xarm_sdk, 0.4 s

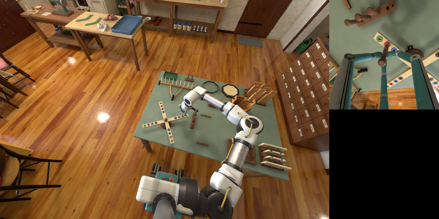R 619 -45 972, 19 6 -98, -57 82 -6, 9, tips 0 -12 199, 10 5 199, -9 5 199. Base. Camera 58 7 1909, 50 11 -86, 20 -98 0
arm.set_servo_cartesian([619.0, -45.2, 972.1, -176.6, 11.3, -144.6])
arm.set_gripper_position(44)
arm.move_thumb(0.0, -12.1, 198.6)
arm.move_index(9.6, 5.0, 199.0)
arm.move_middle(-8.7, 4.6, 199.0)
base.move(0.0, 0.0, 0.0)

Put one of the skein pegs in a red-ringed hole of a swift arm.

arm.set_servo_cartesian([619.1, -45.5, 960.6, -176.6, 11.3, -144.6])
arm.set_gripper_position(32)
arm.move_thumb(0.0, 3.3, 193.4)
arm.move_index(-8.6, -8.5, 190.0)
arm.move_middle(9.5, -8.6, 190.1)
